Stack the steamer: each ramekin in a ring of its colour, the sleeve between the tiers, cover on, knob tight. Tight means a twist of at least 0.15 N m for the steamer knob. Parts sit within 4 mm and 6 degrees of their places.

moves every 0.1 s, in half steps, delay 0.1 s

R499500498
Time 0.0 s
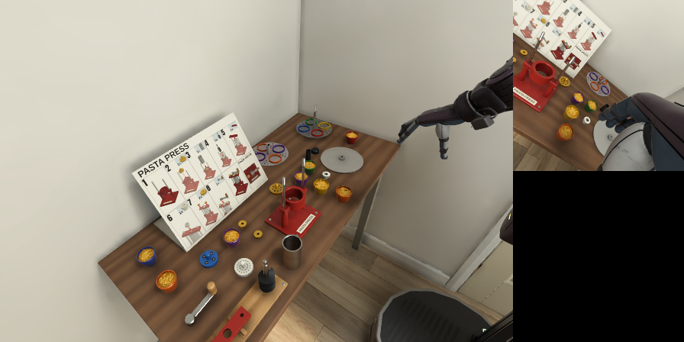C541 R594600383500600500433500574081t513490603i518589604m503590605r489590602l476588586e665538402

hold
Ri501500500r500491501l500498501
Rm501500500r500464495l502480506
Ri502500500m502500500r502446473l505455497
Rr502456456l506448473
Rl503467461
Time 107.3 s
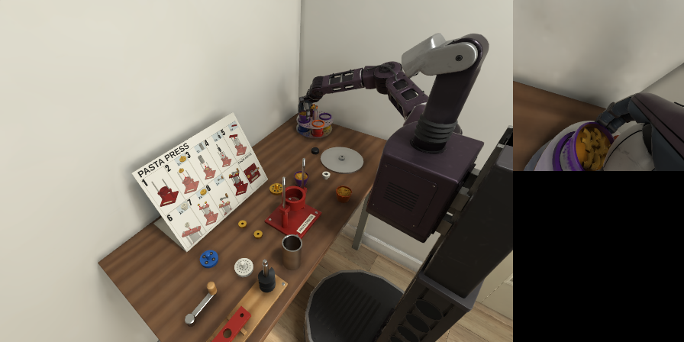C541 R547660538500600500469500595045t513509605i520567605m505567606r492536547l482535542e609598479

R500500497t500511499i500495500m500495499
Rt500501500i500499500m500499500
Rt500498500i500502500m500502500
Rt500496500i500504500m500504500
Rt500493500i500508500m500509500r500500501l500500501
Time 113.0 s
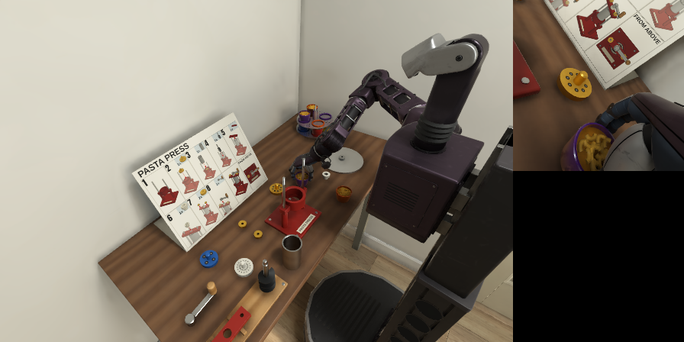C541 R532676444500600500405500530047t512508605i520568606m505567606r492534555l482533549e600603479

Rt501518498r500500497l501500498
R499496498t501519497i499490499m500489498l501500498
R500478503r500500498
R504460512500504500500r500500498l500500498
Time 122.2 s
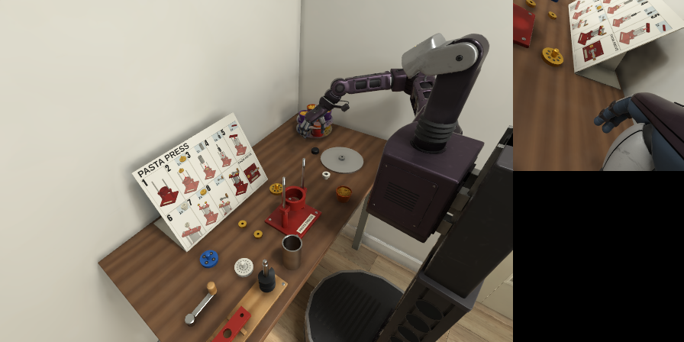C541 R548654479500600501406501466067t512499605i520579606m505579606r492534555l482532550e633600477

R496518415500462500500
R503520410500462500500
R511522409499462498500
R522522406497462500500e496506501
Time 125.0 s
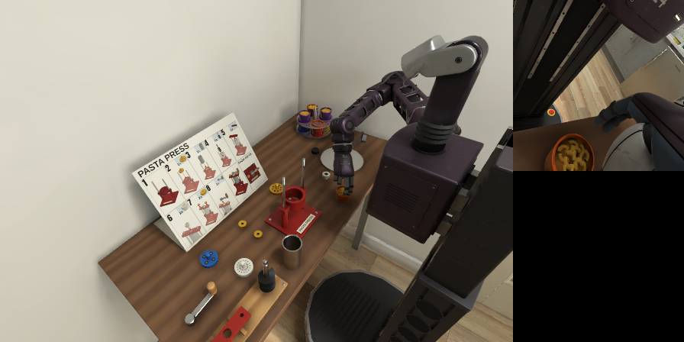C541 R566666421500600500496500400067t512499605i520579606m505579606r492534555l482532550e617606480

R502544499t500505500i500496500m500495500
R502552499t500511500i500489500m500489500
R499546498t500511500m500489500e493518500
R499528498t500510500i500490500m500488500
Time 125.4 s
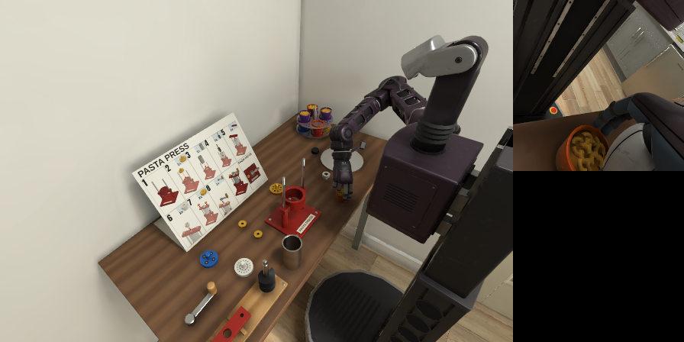C541 R567675421500600500496500400050t513507605i520570606m505570606r492534555l482532550e615611480

Rt500501500i500490500m500494500
Rt500502500i500499500m500499499
Rt501511499i499498499m500497498r500500498l500501498
Rt501520498i499496499m500495498l501500498
Ri499493499m500493498r500500497l501500498
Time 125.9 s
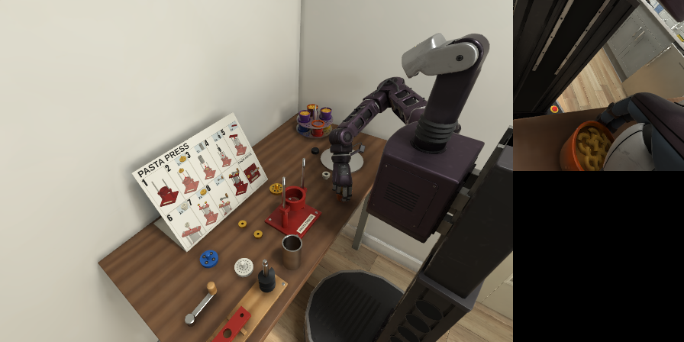C541 R567677421500600500496500400045t513510605i520568605m505567605r492534554l482533549e615611480

R499496498t501519497i499489499m500489498l501500498
R498478504r500500498
R497458512500502500500r500500498l501500498
R492450536500510500500r500500498l500500498
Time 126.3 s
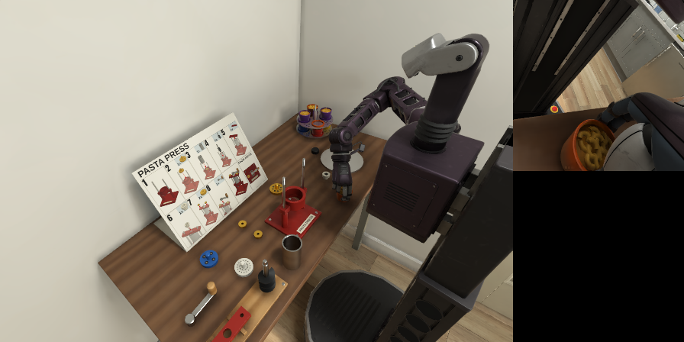C541 R566673422500600500496500400044t512510605i520568605m505567605r492534552l483533547e617609480

R488448564500518500500
R490450583500526500500r500500498l500500498
R491454592500532500500
R492460596500536500500
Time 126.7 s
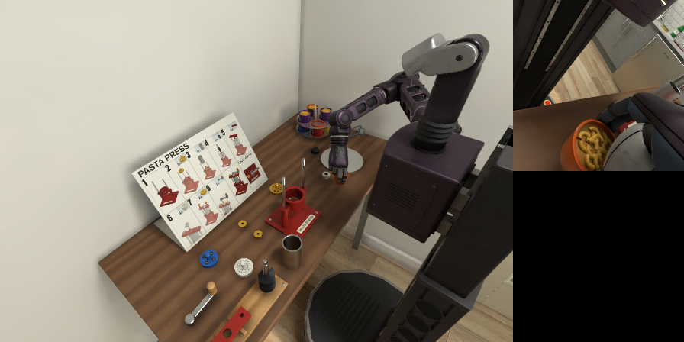C541 R564662437500600500480500402044t512510605i520568605m505566605r492534550l482533545e629605478

R492466599502538499500m500491498r500501498l500501499e542486489
R493474600502536499500e528488491
R494482602502536499500e522496493
R498488604502538499500e518496494
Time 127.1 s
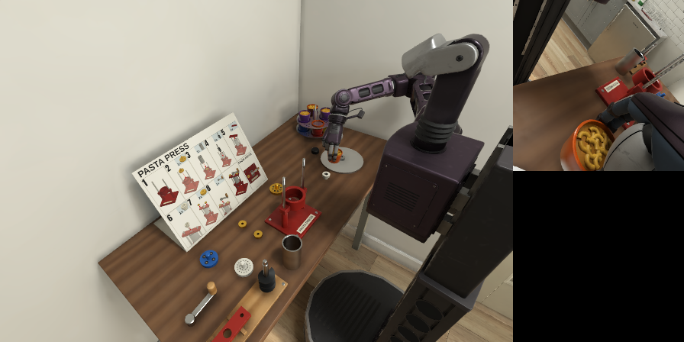C541 R563656459500600500454500411044t512510605i520568605m505566605r492535548l482534543e636603476

R498492604503538500500
R498498604503538500500
R498502604502538499500
R499502606502536499500
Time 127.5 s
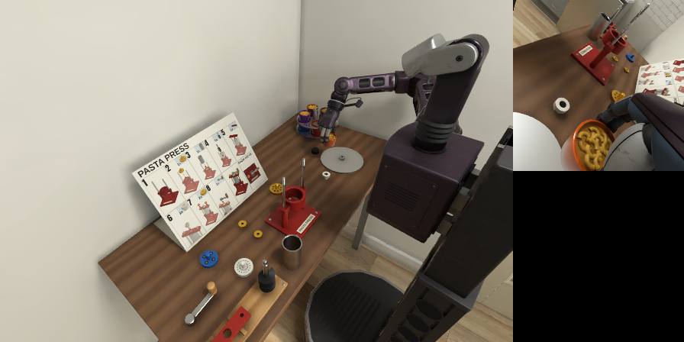C541 R563655482500600500430500428044t512510605i520568605m505566605r492535548l482534543e636603476

R499504606503536500500
R498506604503536500500
R497506605502536499500
R496506601502536499500e445502514
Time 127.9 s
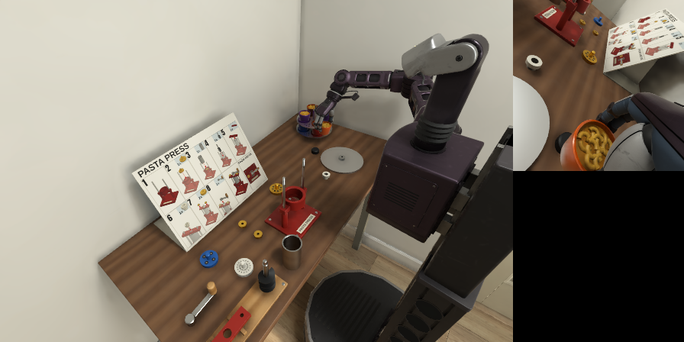C541 R563656509500600499412500453044t512510605i520568605m505566605r492535548l482534543e629605478

R495506594503532500500e441504512
R493508573503522500500
R492512546502512499500
R494506522
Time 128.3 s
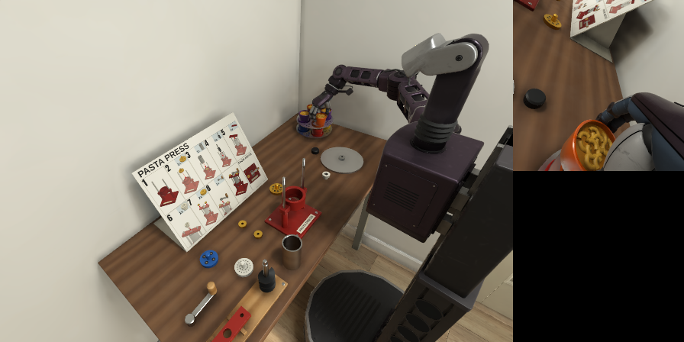C541 R561658526500600499405500469044t512510605i520568605m505566605r492535548l482534543e617607480

hold
hold
hold
hold
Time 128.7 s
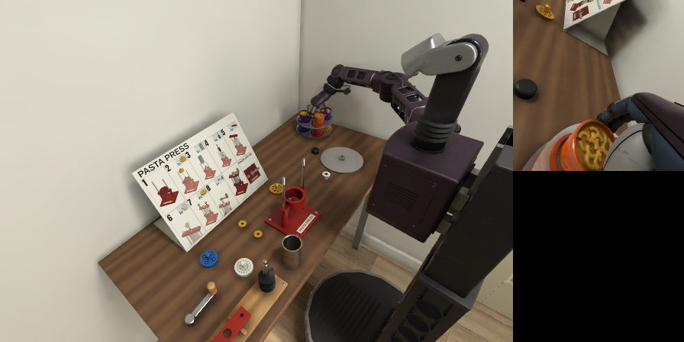C541 R561658527500600500405500469044t512510605i520568605m505566605r492535548l482534543e615607480

hold
R499498496
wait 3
R499500498
R499504498
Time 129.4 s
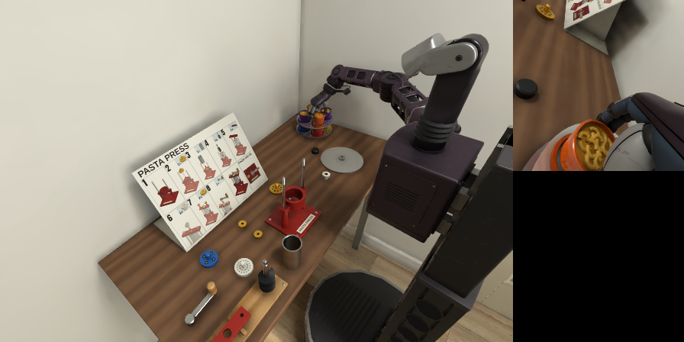C541 R561658527500600500405500469044t512510605i520568605m505566605r492535548l482534543e615607480

R499506498
R500508497
R500508497
R500508497
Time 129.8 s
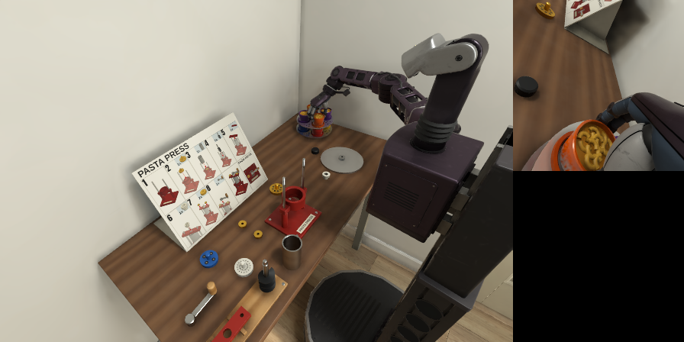C541 R561660527500600500405500469044t512510605i520568605m505566605r492535548l482534543e615608480

R500506497
hold
R500498497
hold
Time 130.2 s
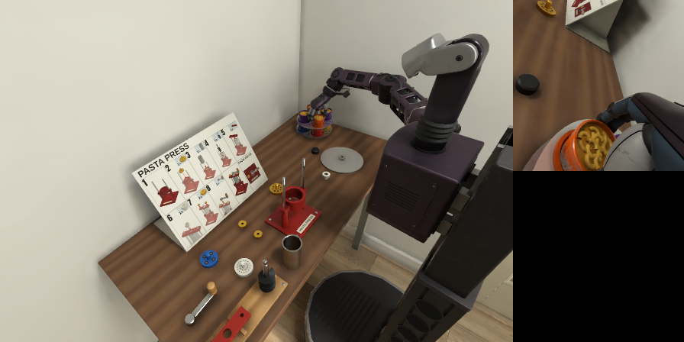C541 R561661527500600500405500469044t513510605i520568605m505566605r492535548l482534543e614609480

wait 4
Rt501512499i499494499m500494499r500501500l500501500
Rt500502500i500499500m500499500r500501500l500501500
Rt500498500i500502500m500502500r500499500l500499500
Rt500496500i500504500m500504500r500499500l500499500
Rt500493500i500508500m500509500r500499501l500499501
Rt500493500m500508500r500499503l500500503
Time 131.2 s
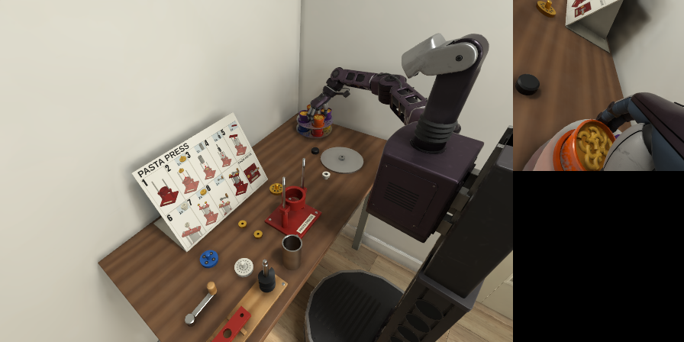C541 R561661527500600500405500469051t513507605i520571605m505570605r492534548l482533543e615609480

Rt500496500
Rt500499500r500500505l501500504
Rt500501500
Rr500500503l500499503
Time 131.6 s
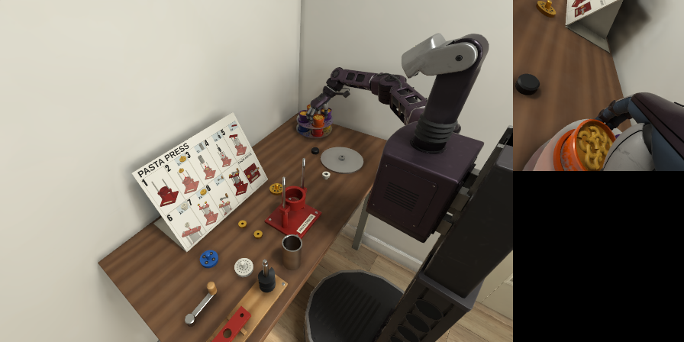C541 R561661527500600500405500469062t512502605i520576605m505576605r492534552l482533547e615609480

Rl500500501
Rr500500502l500500502
hold
R499490496t500497500i499503500m500503500l500500501
R499474496
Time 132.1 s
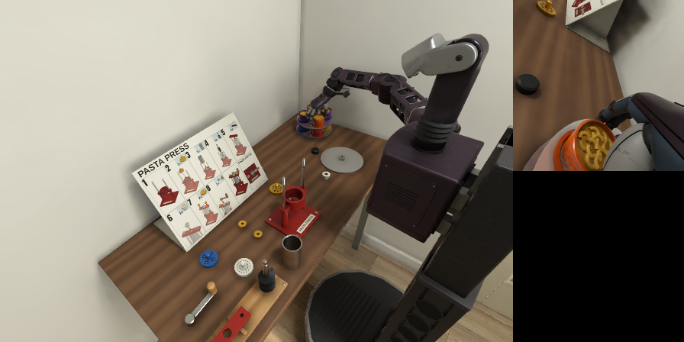C541 R561660527500600500405500469063t512502605i520577605m505577605r492534555l482533550e615608480

R501462494m500502500
R503464490500498500500
R508476477500494500500t500509500i500491500m500491500
R515492454500488500500t500511500i500489500m500488500
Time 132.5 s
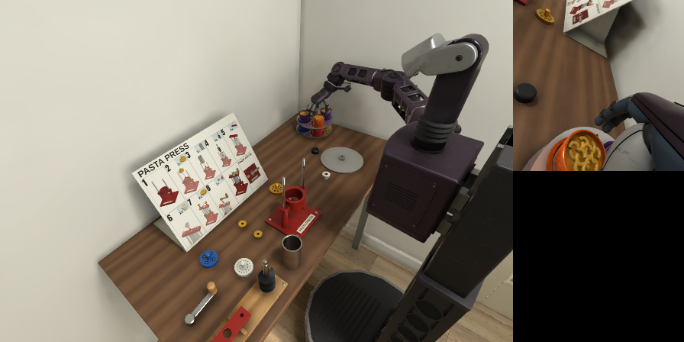C541 R562654523501600500406500466058t512504605i519575606m505575606r492534556l482533550e618605480

R525506431500482500500t500511500i500489500m500488500
R532512416500478500500t500509500m500495500
R533514405500476500500t500503500i500495500m500495500e577496479
R532518403500476500500t500503500
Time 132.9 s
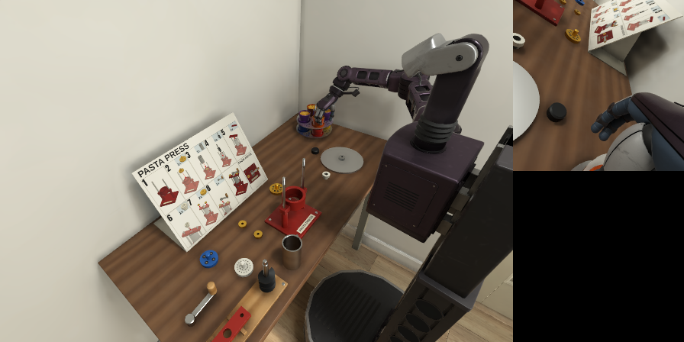C541 R569657505501600501413501451040t512513605i519566606m505565606r492534556l482533550e635604477

R531520402498476501500t500501500i500498500m500498500
R529522406498476501500t501507499i500496499m500496499r499500499l500500499
R529524406497478500500t500501500i500498500m500499500r499500500l501500500
R527522412499480498500i501500500m500501500
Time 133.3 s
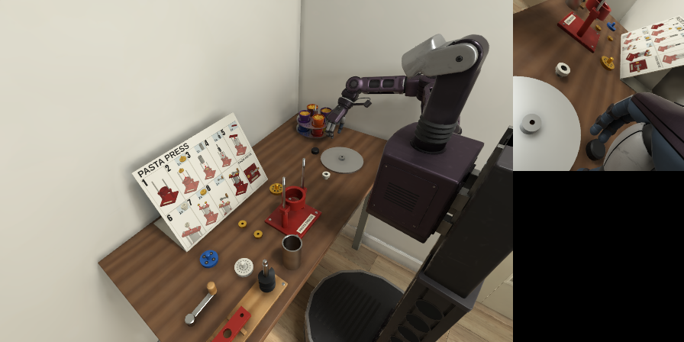C541 R575661488500600501421500439033t513517604i519562605m505562605r491534555l482533550e648607472

R522520426500482500500m500502500
R517518447t500499500i500501500m500501500
R512514469497496500500
hold
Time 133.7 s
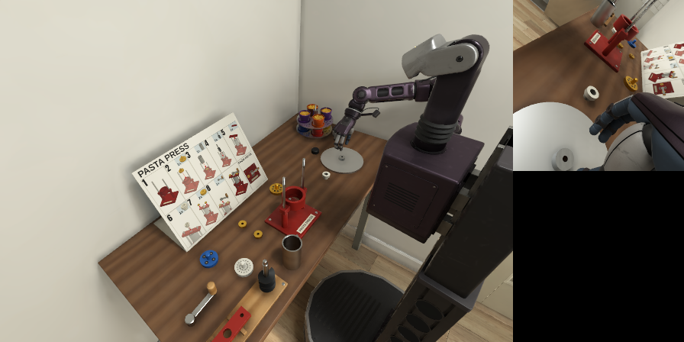C541 R579665476500600501426500432036t513515605i520564605m505564605r491534555l482533550e654608468

hold
R499500498
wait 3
R498500501
hold
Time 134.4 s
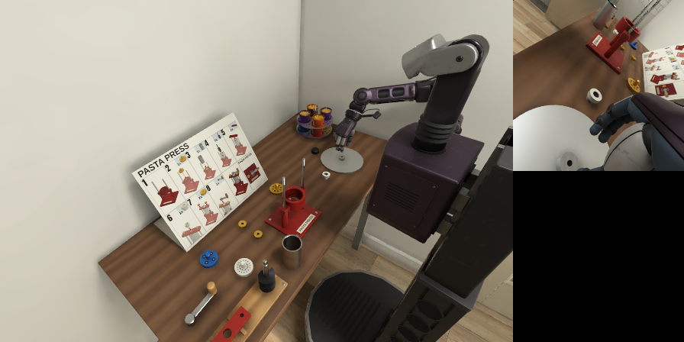C541 R579665476500600500426500432036t513515605i520564605m505564605r491534555l482533550e654608468

hold
hold
R499514498
R498530497
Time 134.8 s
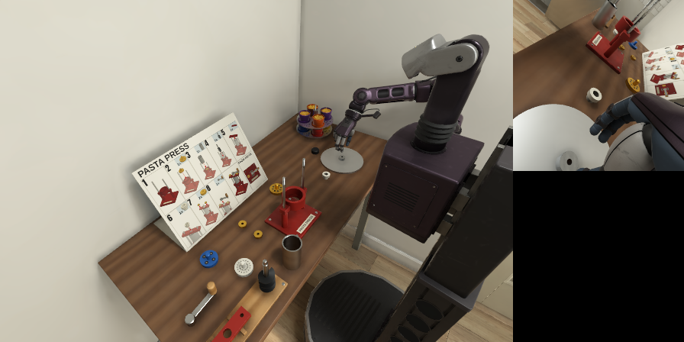C541 R579668476500600500426500432036t513515605i520564605m505564605r491534555l482533550e653608469

R498546497
R497552500
R498546501500498500500
R499534498t500507500i500494500m500494500
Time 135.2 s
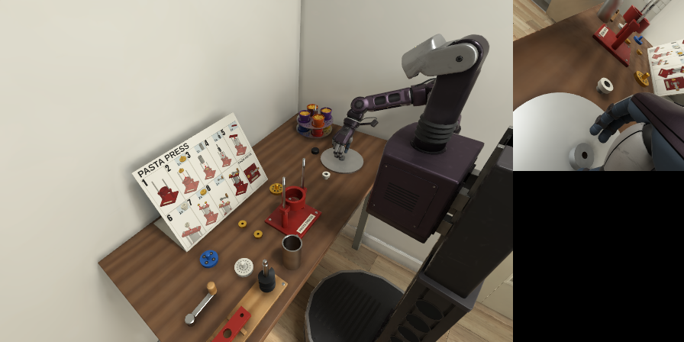C541 R579677476500600500427500432036t513515605i520564605m505564605r491534555l482533550e651611470

R500516497t500513500i500488500m500488500
R499504498i500488500m500488500
R499502498502502499500t500510500i500491500m500492500e498496501
Rt501508497i499497498m500497498r500500499l500500499e500496500
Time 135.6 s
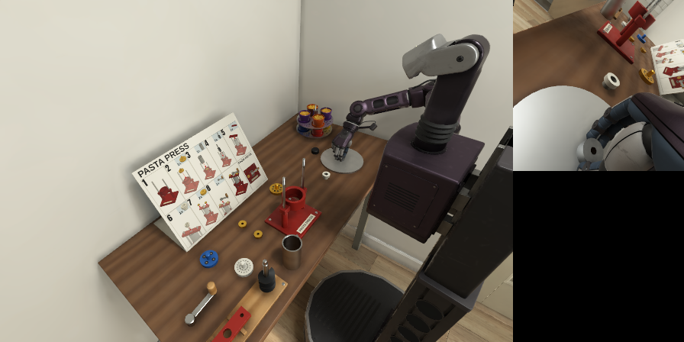C541 R579679476500600500427500432020t513521606i520554606m506554606r491534555l482533550e650611470

Rt501516494i499494497m499495496r500500497l500500498
Rt502522491i498492496m499492495
Rt502521493l501500498
Rt502521493i499489497m500491497r500500498l501500498
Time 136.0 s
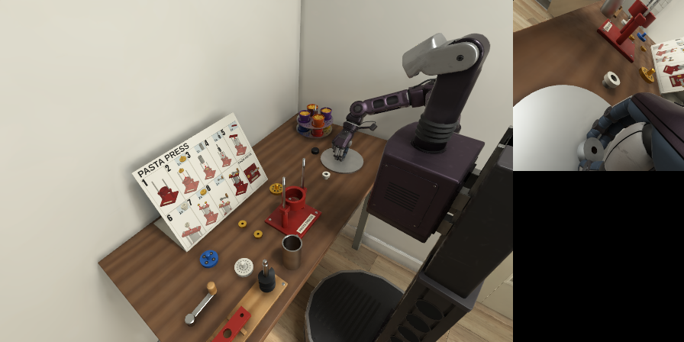C541 R579679476500600500426501432018t513523604i520554605m505554604r491534552l483533547e650611470

Rr500500498
Rr500500498l500500498
R499496498
R497478500500502500500t501521493i498490497r500500498l500500498
R495452504501504502500
R485424514501512502500
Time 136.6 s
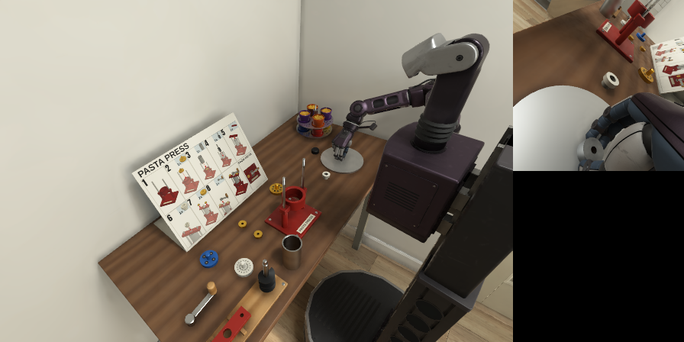C541 R578674477500600501425500433018t512523604i521554605m505554605r492533550l482533545e651610470

R475404524500522500500r500501498l500501499
R472404539499530498500
R471414554500536500500
R476424568500538500500e485476506
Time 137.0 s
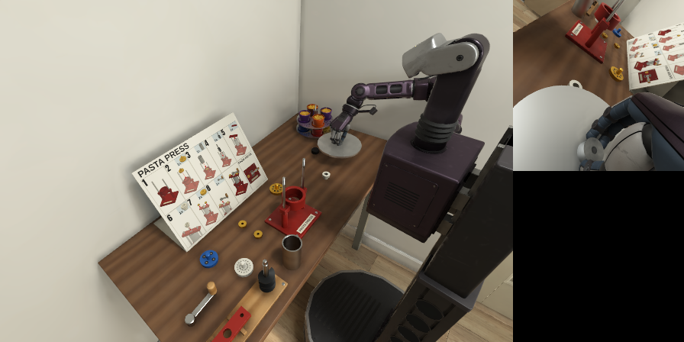C541 R574657483500600500415500448018t512523604i521554605m505554605r492534548l482534544e651606470

R484436575500538500500t503520493r500501499l500501499e483478508
R486444581500538500500e476480511
R484452585501538502500e468480514
R479462588503538500500
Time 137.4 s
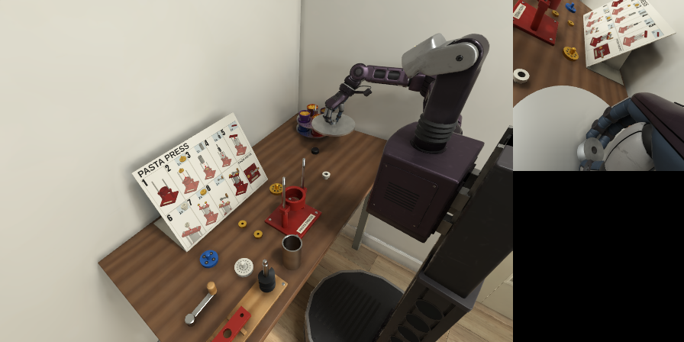C541 R570644501500600500403500474018t512523604i521554605m505554605r492535547l482535543e645601473

R473474593502540499500
R467488595500538500500
R465500596503538500500
R471508592503538500500
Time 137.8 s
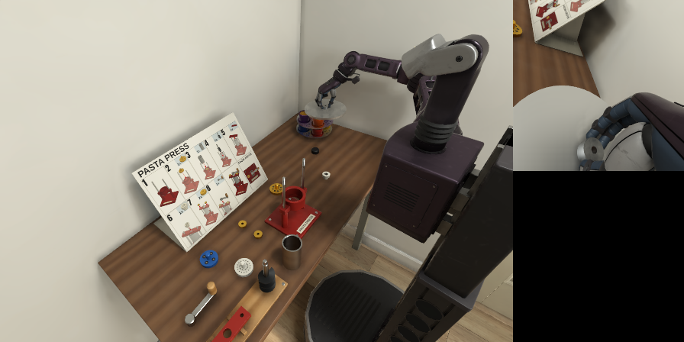C541 R564639522500600499400500503018t512524604i521554605m505554605r492535547l482535543e631599477

R482510579503536500500
R490512560503530500500
R494514539502520499500
R497510520502510499500
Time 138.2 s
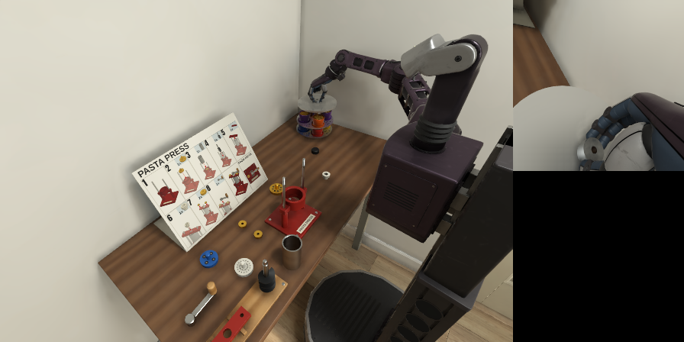C541 R560642539500600499404500529018t512524604i521554605m505554605r492535547l482535543e619600479

hold
hold
hold
hold
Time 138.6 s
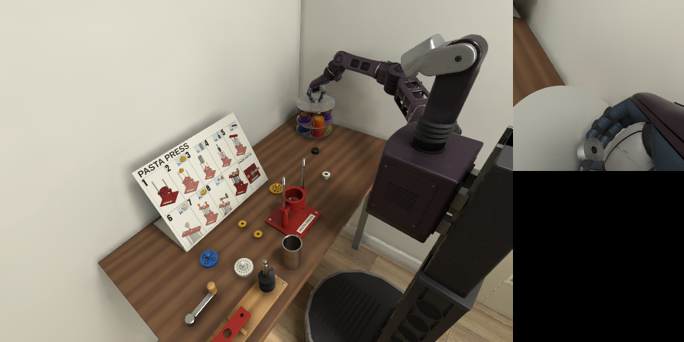C541 R560643540500600500405500530018t512524604i521554605m505554605r492535547l482535543e619600479

hold
R501496494i498489496r500501500
hold
hold
hold
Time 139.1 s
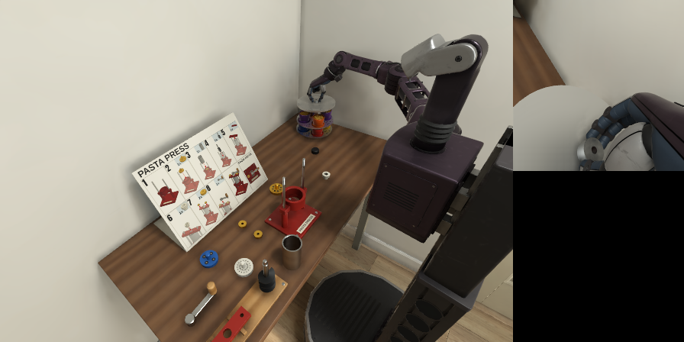C541 R560643539500600500405500530018t512523604i521554605m505554605r492536547l482535543e619600479

R499498496
R499502496
R502506496503500500500
R502506496504500502500
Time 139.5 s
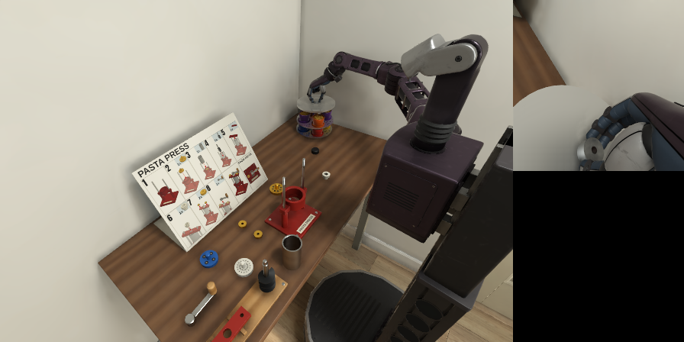C541 R560644539500600501405499530018t512523604i521554605m505554605r492536547l482535543e620601479

R502506496
R499508496
R499508496
R500508497
